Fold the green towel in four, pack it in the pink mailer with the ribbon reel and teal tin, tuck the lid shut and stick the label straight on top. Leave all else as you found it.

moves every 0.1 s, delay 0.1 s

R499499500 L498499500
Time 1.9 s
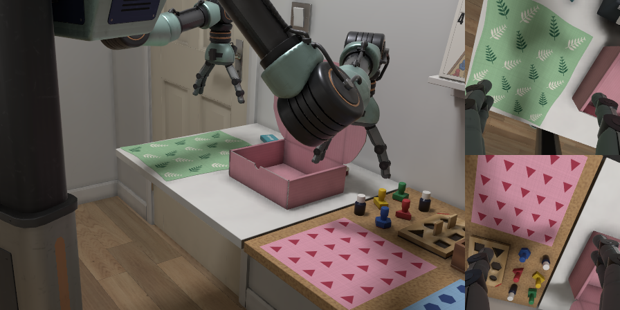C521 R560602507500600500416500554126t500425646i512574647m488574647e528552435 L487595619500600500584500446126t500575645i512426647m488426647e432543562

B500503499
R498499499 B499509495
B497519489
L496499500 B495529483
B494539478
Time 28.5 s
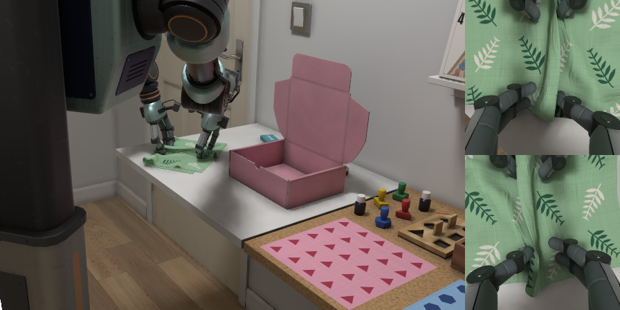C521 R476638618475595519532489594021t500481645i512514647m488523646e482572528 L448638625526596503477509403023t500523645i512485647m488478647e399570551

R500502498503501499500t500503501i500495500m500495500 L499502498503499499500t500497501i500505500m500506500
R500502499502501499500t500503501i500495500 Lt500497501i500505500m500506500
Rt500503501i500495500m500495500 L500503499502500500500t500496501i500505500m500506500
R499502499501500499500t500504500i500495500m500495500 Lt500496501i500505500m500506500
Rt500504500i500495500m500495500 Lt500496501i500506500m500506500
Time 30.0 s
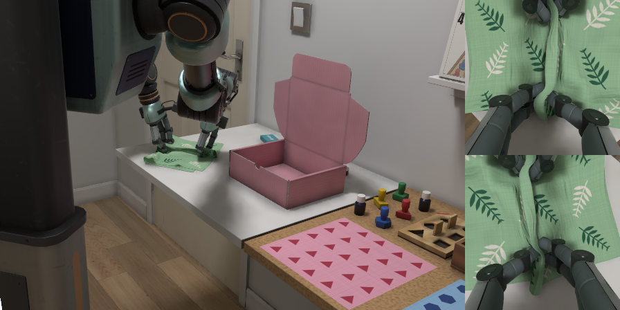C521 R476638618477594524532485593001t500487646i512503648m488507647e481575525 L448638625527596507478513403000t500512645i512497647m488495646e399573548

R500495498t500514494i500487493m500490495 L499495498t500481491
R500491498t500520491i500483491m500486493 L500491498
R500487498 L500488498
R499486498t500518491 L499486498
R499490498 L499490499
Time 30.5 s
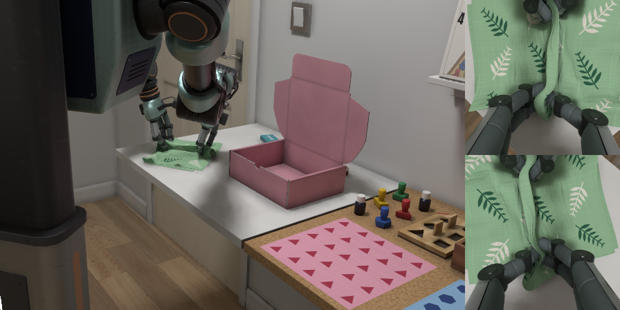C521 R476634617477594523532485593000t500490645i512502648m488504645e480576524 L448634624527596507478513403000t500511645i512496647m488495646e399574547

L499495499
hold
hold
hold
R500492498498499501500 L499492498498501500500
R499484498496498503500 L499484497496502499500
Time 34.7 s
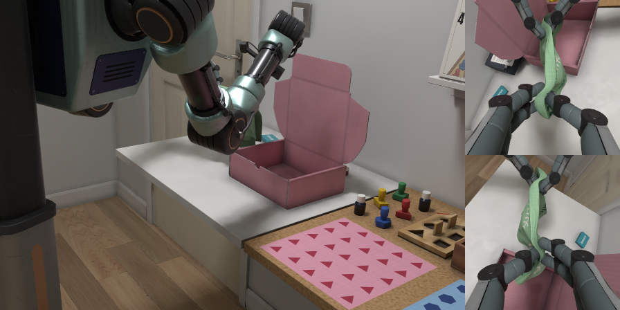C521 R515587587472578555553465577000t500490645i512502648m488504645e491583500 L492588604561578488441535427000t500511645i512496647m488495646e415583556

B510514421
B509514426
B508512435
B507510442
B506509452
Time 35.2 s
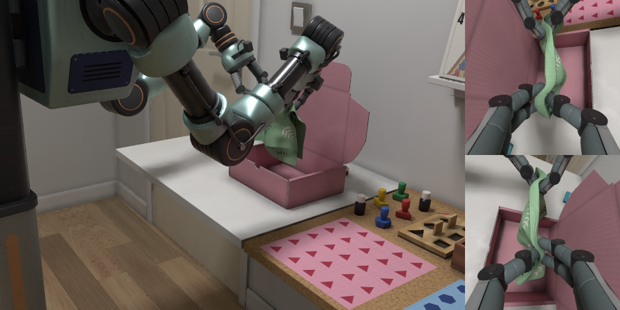C521 R538587565487578561571465561000t500490645i512502648m488504645e492583487 L520588587556578472425535444000t500510645i512497647m488495646e433583561

B505507465
B503504476
B501502488
hold
hold
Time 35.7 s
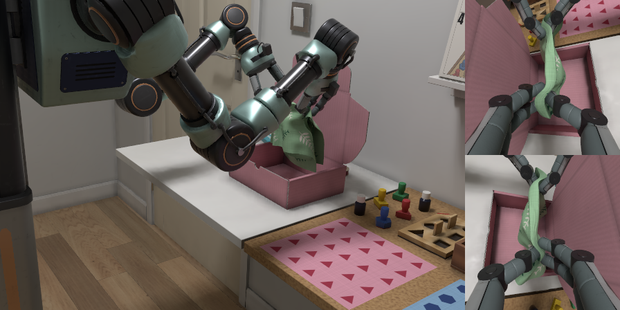C521 R544587558492578561575465555000t500490645i512502648m488504645e492583483 L527588581554578468421535450000t500510645i512497647m488495646e439583561

hold
L499499500
hold
hold
hold
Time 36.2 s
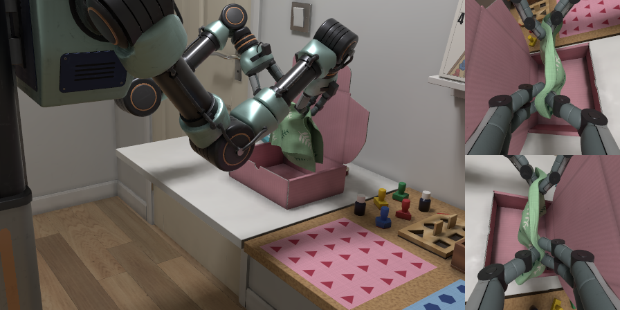C521 R543587558491578561575465556000t500490645i512502648m488504645e492583483 L527588581554578468421535450000t500510645i512497647m488495646e439583561

hold
hold
hold
hold
hold
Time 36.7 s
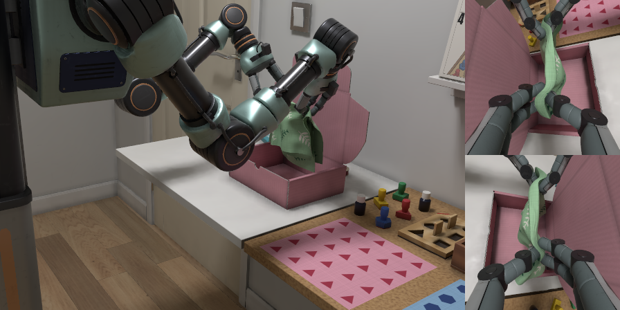C521 R543587558492578561575465556000t500490645i512502648m488504645e492583483 L527587581554578468421535450000t500510645i512497647m488495646e439583561

R502504503502500499500 L502504502501499498500
R506511507504501497500 L506511506502497496500
R511521511507502494500 L512520511504495492500
R516527516509503492500 L516527515505494490500
R517531517510503492500 L517532516506494489500
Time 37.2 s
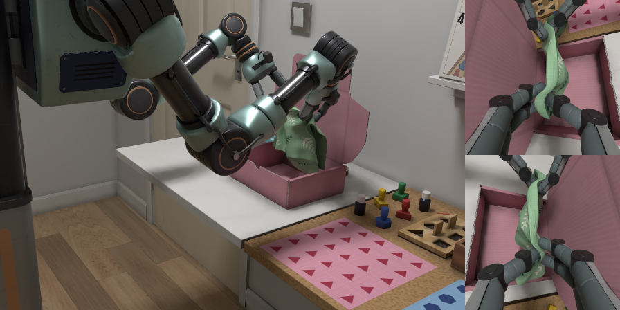C521 R548595563498573568574455550000t500490645i512502648m488504645e490586481 L532595586563574475427544448000t500510645i512497647m488495646e435586560

R516532515510503492500 L516532516506494490500
R511530510508503493500 L511530511505496493500
R505526505505503495500 L505526505503497497500
R499523500501502500500 L499523500501498501500
R495521497496501504500 L495521496498499506500
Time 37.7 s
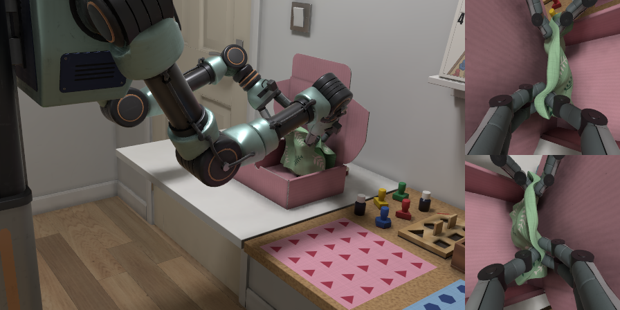C521 R553610568507565576572444542000t500490645i512502648m488504645e486589477 L537610591570570485435554446000t500510645i512497647m488495646e431589558

R490520493489501511500 L490519492495499514500
R484518491483500517500 L485516489493499522500
R481516489478499521500 L482516487491499527500
R480515488476498521500 L481516487491500528500
R480516488476498520500 L480516487492501528500
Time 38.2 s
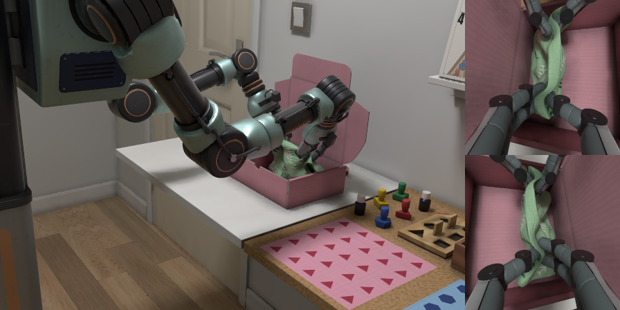C521 R545621563486584552582481554000t500490645i512502648m488504645e491583483 L529621585541587475422520440000t500510645i512497647m488495646e438584559

R480517488477498517500 L481517487493502526500
R482517489480499513500 L483518488494502522500
R482518489482499510500 L483519488494502519500
R483518490484498508500 L484518489495502517500
R484517491485498508500 L485517490496502515500
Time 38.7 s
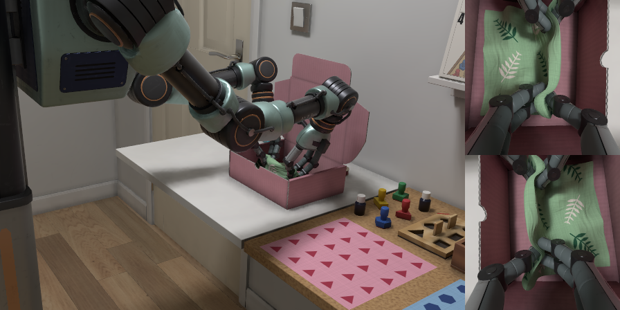C521 R536631556465592519581519556000t500490645i512502648m488504645e497574491 L520631579505593463420481443000t500510645i512497647m488495646e446576563

R488513493489499506500 L488513492497502511500
R492508495493499503500 L492508494498501508500
R495503497496499501500 L495503497499501504500
hold
hold
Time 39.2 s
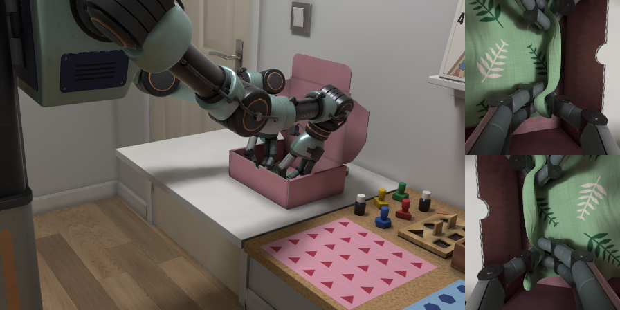C521 R532635554459591507578531554000t500490645i512502648m488504645e500569494 L516635576492591459422469446000t500510645i512497647m488495646e450572565

R499499499 L499499499
hold
hold
hold
R498499499
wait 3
Rt500515493i500487493m500492496 Lt500486493i500512494m500510495
Rt500503497i500501497m500504499 Lt500497497i500499497m500498498
Rt500489500i500517499m500517501 Lt500511500i500483499m500485500
Rt500484500i500519499m500521501 Lt500516501i500480500m500481501
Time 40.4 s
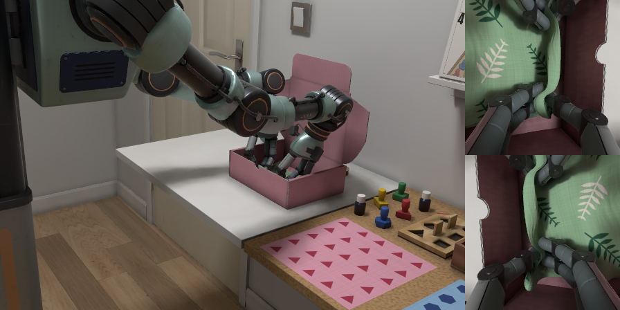C521 R532635554459591507578531554000t500489644i512505646m488508645e500570494 L517635576493591459422469446001t500511644i512494646m488492645e450572565

Rt500482502i500523500m500519502 Lt500517502i500478501m500481502
Rt500491501i500513500m500510501 Lt500509501i500488501m500489501
Lm500496500
Ri500501500m500503500 Li500499500m500498500
R499499499
R500498499 L500498500
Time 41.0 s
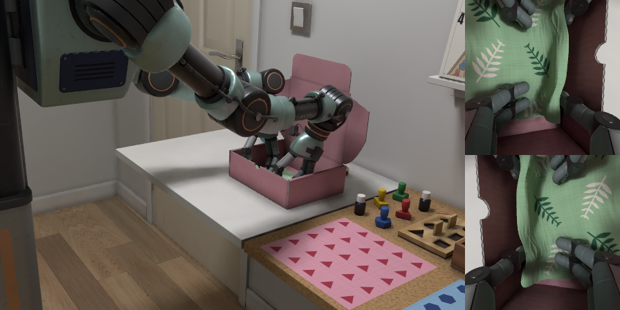C521 R532635554459591507578531554034t500473646i512525646m488524646e499570494 L516635576493591459422469446034t500526646i512475647m488476647e450572565

R500496499501500500500 L500496500
R501494499m500502501 L500494500500500499500
R501488499503500500500 L500487500500499497500
R501478500506501498500m500499500 L500478501499499494500
R500470499508501497500 L499471501499499491500
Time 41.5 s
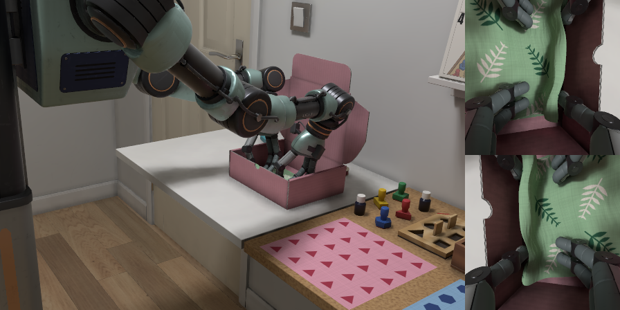C521 R533632554459591510578529555035t500473646i512525646m488526647e498572493 L517632577495591459421471445034t500526646i512475647m488475647e448574564

R499464499511501496500 L498465500499498488500
R499467498511501496500 L498467499499498488500
R499476498509502498500 L498475500499499491500
R500485499506501499500 L499485500499500495500
L499494500499500498500
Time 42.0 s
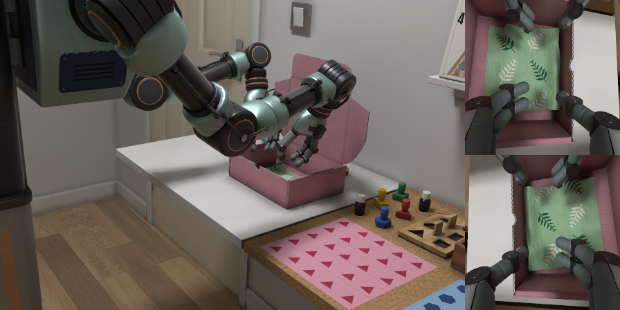C521 R533617554465590527581515556035t500473646i512525646m488525647e493579488 L517617577513590458419486443034t500526646i512475647m488475647e442580562

hold
hold
hold
R503496494501502499500 L498496504502494499500t500508500i500492500m500492500
R510492487503503497500 L497492511504487499500t500516500i500484500m500484500
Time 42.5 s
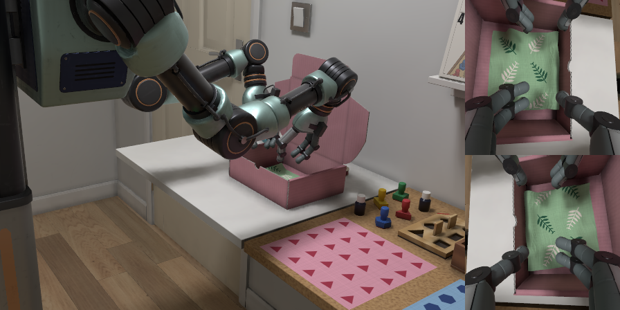C521 R534616554465590528581514557035t500473646i512525646m488525647e493579488 L517616577514590458419486443035t500526646i512475647m488475647e441581562

R519486477505505495500 L493489524506477498500t500524500i500476500m500476500
R525482469507505494500 L490488535508469498500t500526500i500474500m500474500
R529480464507504494500 L487492548509463497500
R528480465507502494500 L487496555510461497500
R527481470505500495500 L489502559509463496500
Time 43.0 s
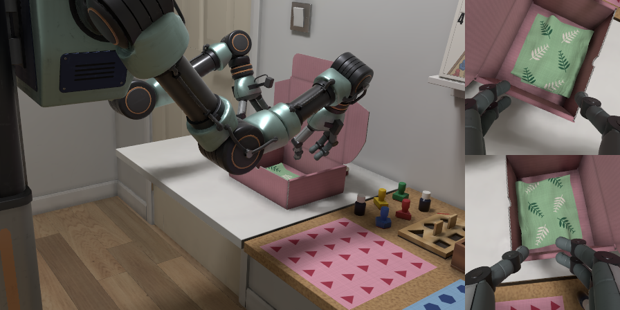C521 R546609541476589539586501551035t500473646i512525646m488525647e500584474 L513612595533593482456498410094t500556646i512445647m488445647e431587565

R527482473504498495500 L492506561509466495500
R529482478504498496500 L495509562508470494500
R530482484504498498500 L500511560507473493500
R532480490504499499500 L507511558506476490500
R535478495504500499500 L514512554505479488500
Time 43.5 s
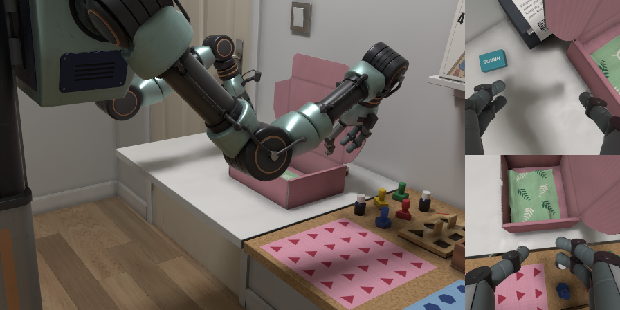C521 R562599530480587546584492553035t500473646i512525646m488525647e512577464 L511616628542589516512512401098t500558646i512443647m488443647e423587575

R534478500503502499500 L520510543503483487500
R530479504503502500500 L523507531501487488500
R522482505502502500500 L521504519500492490500
R512488505501502500500 L516502509500496493500
R505494503 L508500502
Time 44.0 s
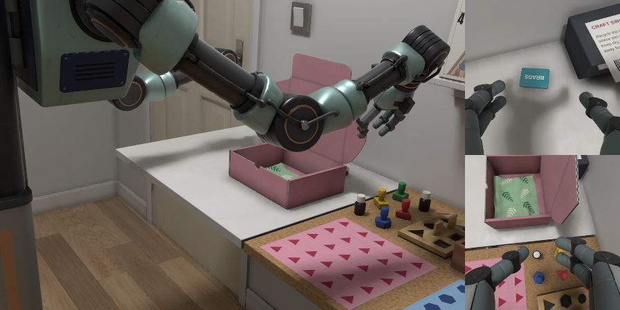C521 R577590532481584550586489551035t500473646i512525646m488525647e522566467 L520620647553579530537511408098t500558646i512443647m488443647e427583580

R500497501 L502499499
L499498499501500499500
L499499499
hold
B501500500
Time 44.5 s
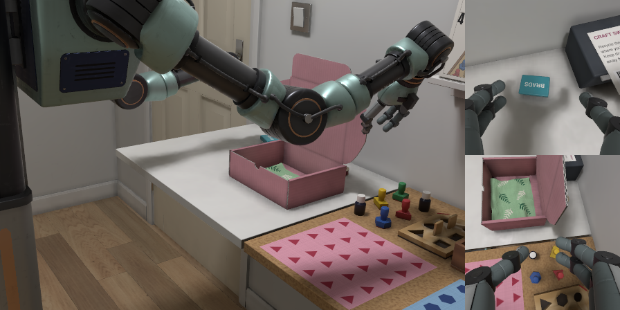C521 R578589533481584551586489550035t500473646i512525646m488525647e522565468 L522621647554578532538510408098t500558646i512443647m488443647e427583580

B508501501
B518502503
B525503504
R503502503500500500500 B522503503
R501501501
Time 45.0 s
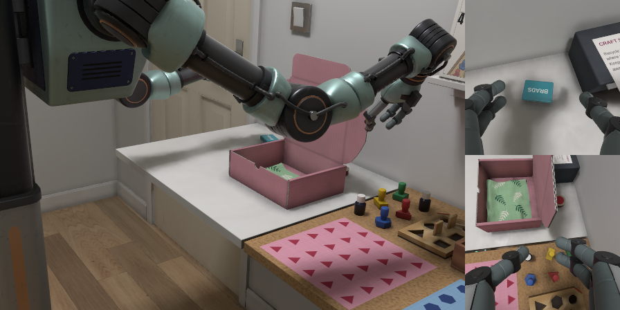C521 R583589539481584551586489551035t500473646i512525646m488525647e528565474 L526621652554578532539510409098t500558646i512443647m488443647e433582585

hold
hold
hold
hold
hold
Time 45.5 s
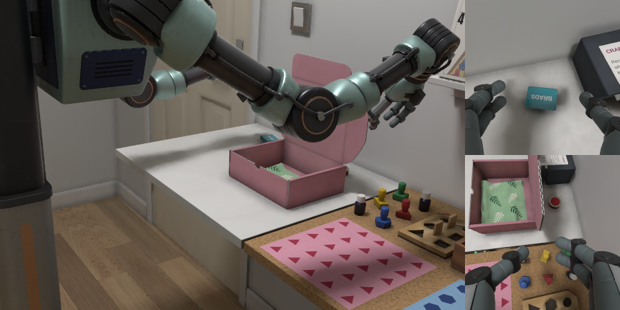C521 R583588539482584551585488550035t500473646i512525646m488525647e528565474 L526620653554577532539511409098t500558646i512443647m488443647e432583585

hold
hold
hold
L498497498500500500500
hold
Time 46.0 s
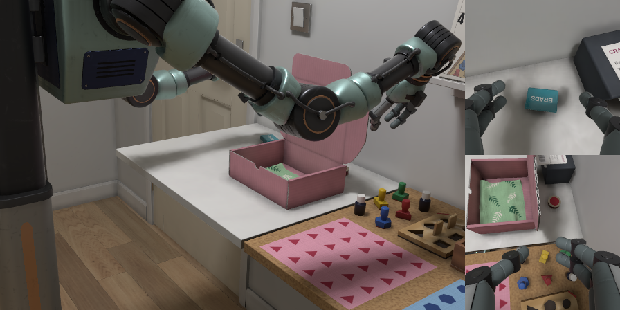C521 R584589540481584551585488551035t500473646i512525646m488525647e528565474 L527621654554578532539510409098t500558646i512443647m488443647e433583586

L499501502
L498504504500501501500
L497507504
L496509501
L497510498
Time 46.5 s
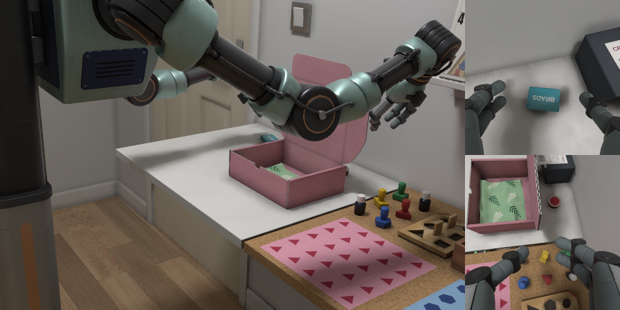C521 R584589540481584551585488551035t500474646i512525646m488525647e528565474 L526623655553579531538511408098t500558646i512443647m488443647e433582586

L499508496500500499500
L500505496
hold
hold
hold
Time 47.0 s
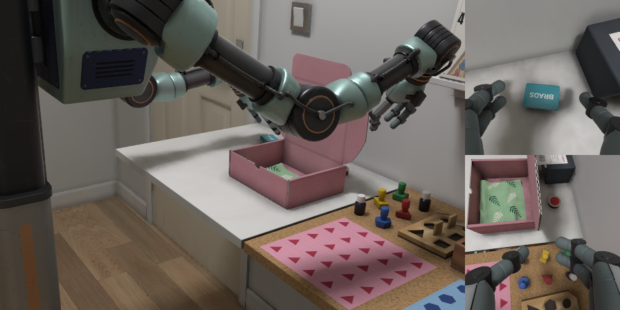C521 R584589540481584551585488551035t500474646i512525646m488525647e528565474 L526626654554578531538510408098t500558646i512443647m488443647e432583586

L503510502t500493500i500505500m500505500
L506520504t500487500i500511500m500511500
L507524504m500511500
L506520503i500511500m500511500
L503516502t500496500i500511500m500511500
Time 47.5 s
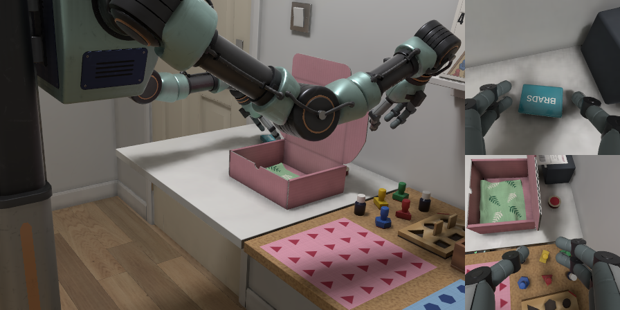C521 R584589540481584551586488551035t500474646i512525646m488525647e528565474 L529636656554578531538510408075t500546646i512454647m488454647e436580587

L501510501t500497500i500511500m500511500
L499505500t500495500i500505500m500505500
L499503499t500493500i500505500m500505500
Lt500490500i500504500m500504500
Lt500496499i500505499m500505499
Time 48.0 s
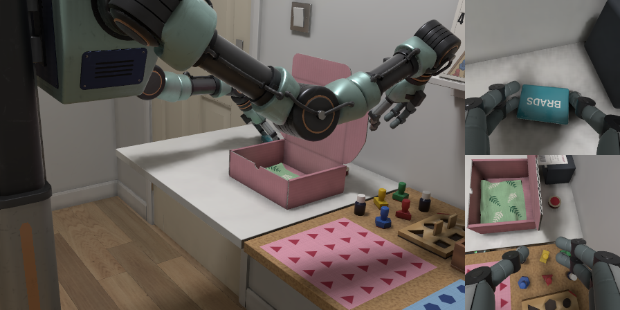C521 R584589540481584551585488551035t500474646i512525646m488525647e528565474 L530638656555578531538510408062t500542646i512464647m488462647e438578588

Lt500491498i500508498m500510498
Lt500487498i500511498m500514498
Lt500486498
Lt500483498i500509499m500516498
hold
Li500509498
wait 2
L496497499
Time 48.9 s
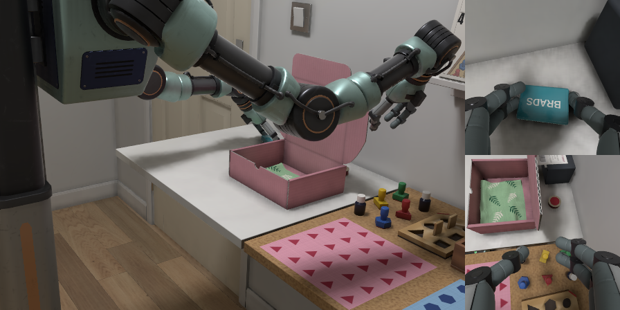C521 R584589540481584551585488551035t500473646i512525646m488525647e528565474 L530638656555578531538510408057t500541645i512470646m488464647e438578588

L494491499
L490482502500503502500
L485475505500507505500
L478474507500513508500
L473475505499517509500
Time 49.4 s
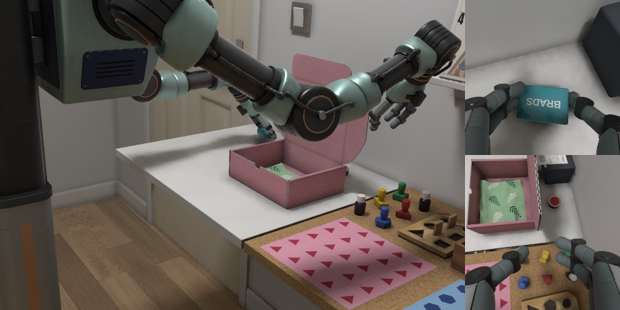C521 R584589540481584551585488551035t500474646i512525646m488525647e528565474 L524630657552582526529512405057t500541645i512470646m488464647e433580590

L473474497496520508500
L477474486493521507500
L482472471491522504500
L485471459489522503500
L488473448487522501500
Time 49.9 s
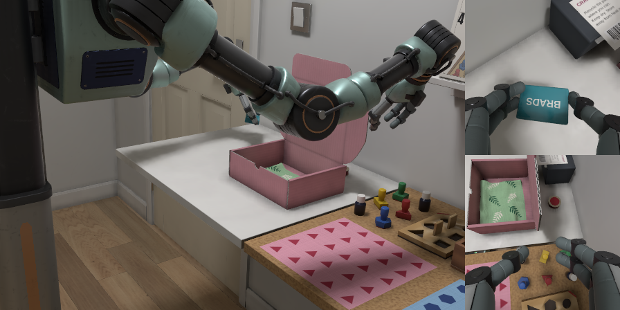C521 R584589540481584551585488551035t500474646i512525646m488525647e528565474 L513617647548588497491502400057t500541645i512470646m488464647e427579596

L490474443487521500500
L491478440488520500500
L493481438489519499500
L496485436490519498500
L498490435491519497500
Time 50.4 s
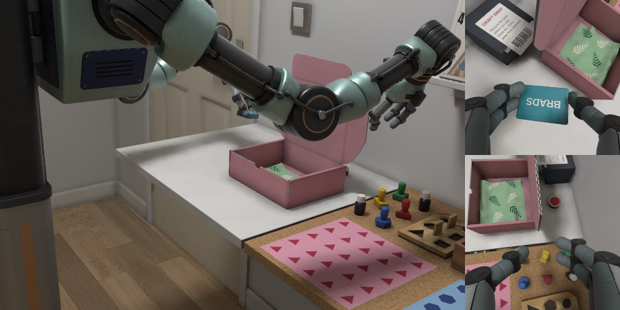C521 R584589540481584551585488551035t500473646i512525646m488525647e528565474 L510607616542583465457484411057t500541645i512470646m488464647e426583590

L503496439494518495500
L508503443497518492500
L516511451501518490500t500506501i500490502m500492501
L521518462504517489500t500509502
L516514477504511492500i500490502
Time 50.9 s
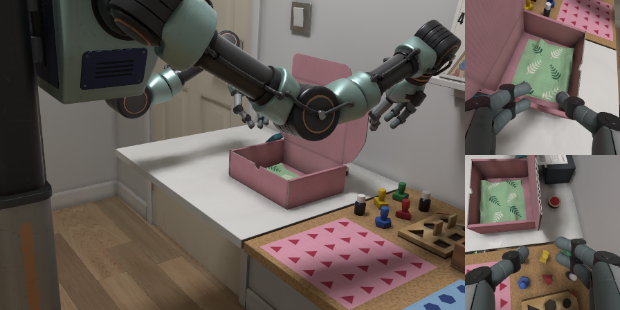C521 R584589540481584551585488551035t500474646i512525646m488525647e528565474 L517610589539577450429491430043t500531645i512471646m488471646e431589575

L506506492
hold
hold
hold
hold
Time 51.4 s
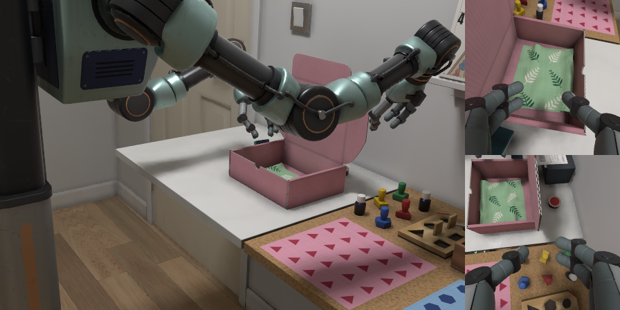C521 R584589540481584551585488551035t500473646i512525646m488525647e528565474 L519612587540577450427494432050t500534645i512467647m488467646e432589573

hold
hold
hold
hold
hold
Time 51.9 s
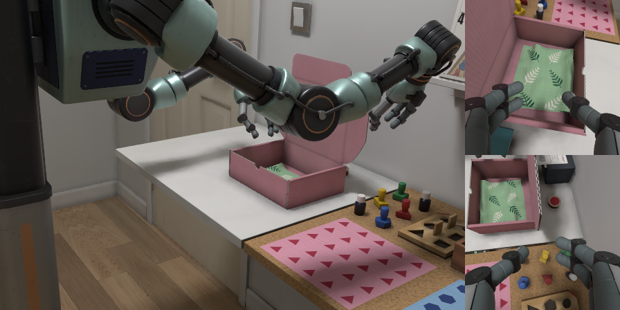C521 R584589540481584551585488551035t500474646i512525646m488525647e528565474 L519612587540577450427494432050t500534645i512467647m488467646e432589573

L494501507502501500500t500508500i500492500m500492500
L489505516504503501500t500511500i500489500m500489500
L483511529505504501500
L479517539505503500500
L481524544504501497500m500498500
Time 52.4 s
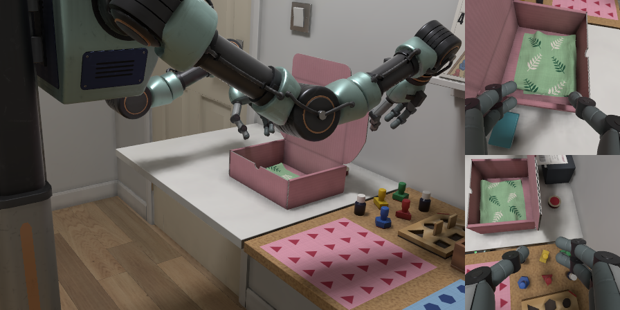C521 R584589540481584551586488551035t500474646i512525646m488525647e528565474 L513616598537580453424497435070t500545645i512457647m488457646e428588580

L488529545503499495500
L499531541503499493500
L508530537503500491500
L512524526504500492500
L511516517504500494500
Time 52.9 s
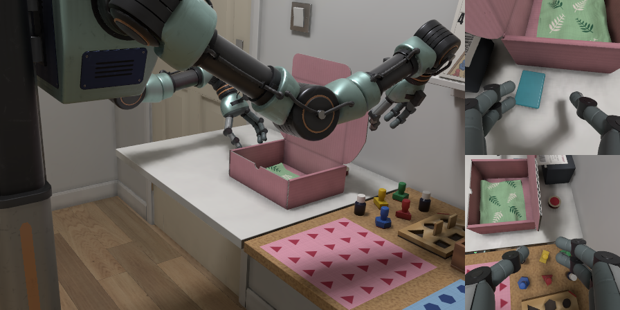C521 R584589540481584551586488551035t500474646i512525646m488525647e528565474 L512631618546578458424510435072t500545645i512457647m488456646e425584590

L506507507
hold
hold
L499499499
hold
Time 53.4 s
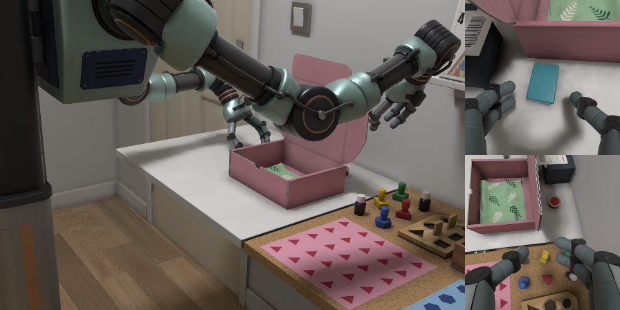C521 R584589540481584551585488551035t500474646i512525646m488525647e528565474 L514634621548578459425513436072t500545645i512457647m488456646e427583590

L500499498t500496500i500504500m500504500
L504502493500501500500t500488500i500512500m500512500
L508505488t500488500i500512500m500512500
L510507486500501499500t500488500i500512500m500512500
L509508486501501499500t500488500i500512500m500512500
L507508488501501500500t500496500i500503500m500503500
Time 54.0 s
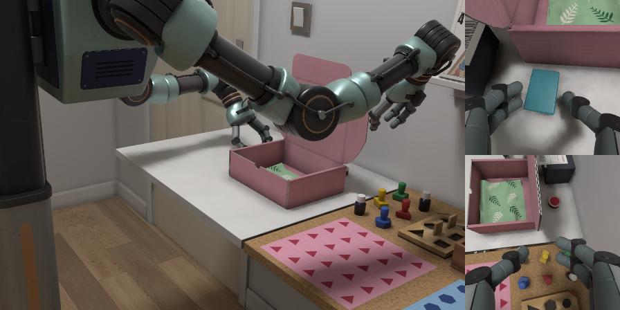C521 R584589540481584551585488551035t500474646i512525646m488525647e528565474 L517636617548577459424513436049t500534645i512468647m488467647e429583588

L504506492t500491498i500507499m500507499
L502503495500501500500t500486495i500509497m500512496
L501502497t500485495i500511497m500514496
Lt500484495i500512497m500517496
hold
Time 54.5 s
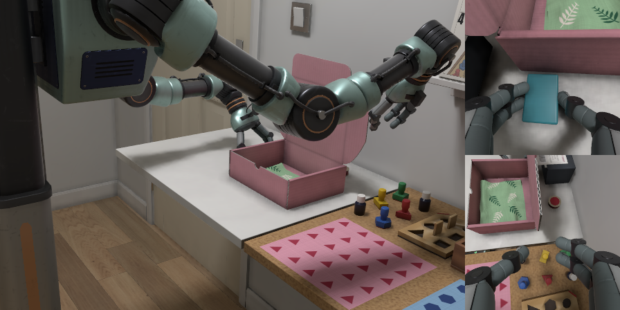C521 R584589540481584551585488551035t500473646i512525646m488525647e528565474 L520638613548578459423514438037t500527644i512475646m488471646e431583586

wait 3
L497497499
L495492499
L493484500
L491479500
L491481500
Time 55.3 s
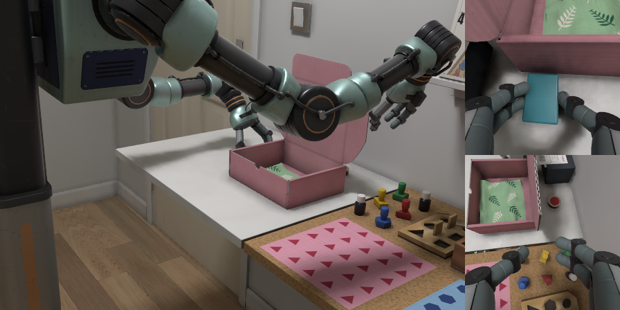C521 R584589540481584551585488551035t500474646i512525646m488525647e528565474 L518635613547578459423514438037t500527645i512476646m488471646e429585586

L493486499
hold
hold
hold
hold
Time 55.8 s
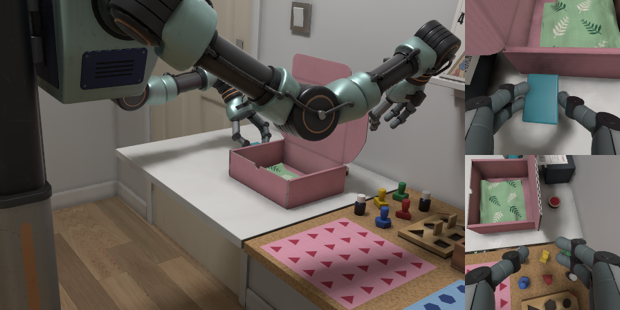C521 R584589540481584551586488551035t500474646i512525646m488525647e528565474 L516630613547578459423514438037t500527645i512476646m488471646e427585586

L495494501500502499500
L491489503500506497500
L486482502500510496500
L484474499498512494500
L485469490495512495500
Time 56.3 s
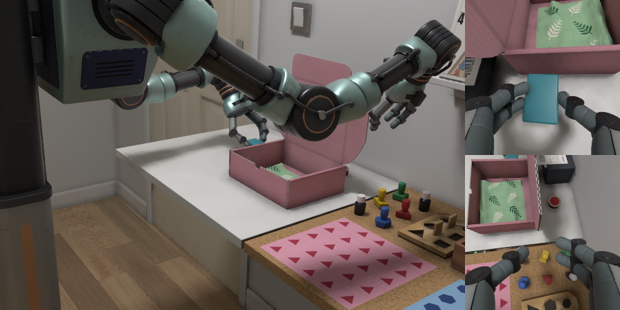C521 R584589540481584551585488551035t500474646i512525646m488525647e528565474 L513625614546576454418517446037t500527645i512476646m488471646e424585589

L489466480492511496500
L496467468491509498500
L503470460490506501500
L511479456491503503500
L517489459494500505500
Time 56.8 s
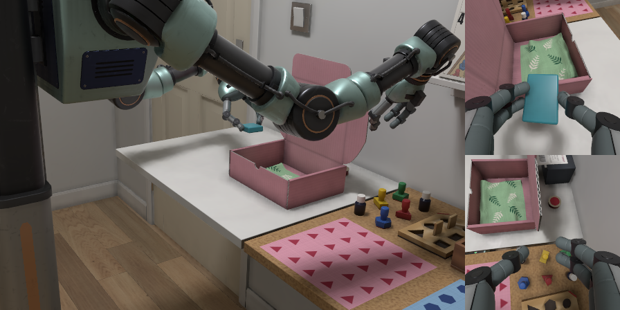C521 R584589540481584551585488551035t500474646i512525646m488525647e528565474 L511609600541566437411514456037t500527645i512476646m488471646e426586586

L522502463499499505500
L525512469505498504500
L525525477510499503500
L522533484512501501500
L516539489510502500500
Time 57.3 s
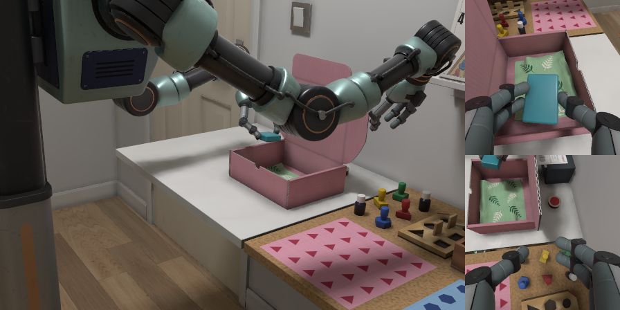C521 R584589540481584551585488551035t500473646i512525646m488525647e528565474 L523616584537573442411510456037t500527645i512476646m488471646e437586573

L509540493507501500500
L504537495504500500500
L501528497
L500518498
L500510498
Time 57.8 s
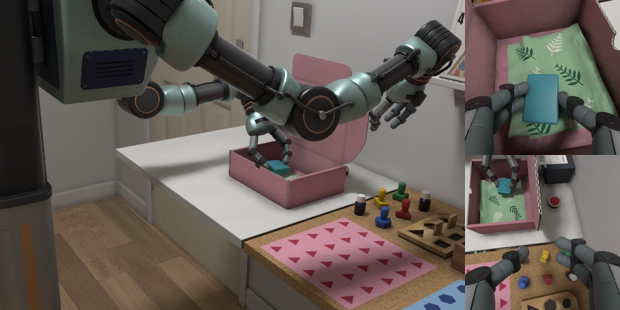C521 R584589540481584551585488551035t500474646i512525646m488525647e528565474 L528634581536577448410513458037t500527645i512476646m488471646e439586569

L500503499
hold
hold
Rt500496500i500504500m500504500 Lt500489497i500509497m500513497
Rt500492500i500508500m500508500 Lt500496499i500503499m500504499
L498497500t500501500i500499500m500499500
